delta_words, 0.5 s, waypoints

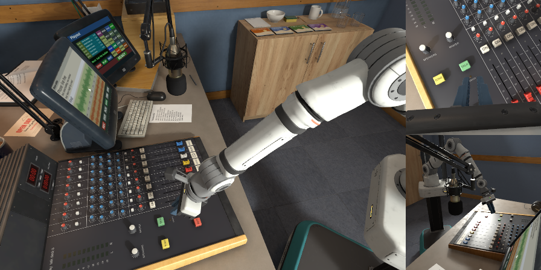R -80 631 331, -51 86 6, 9 -1 100, 13. Camera 1483, 0 70 71, 100 0 0

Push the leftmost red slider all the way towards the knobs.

R right 84 down 19 away 94 ccw 18 tipleft 7 close 11
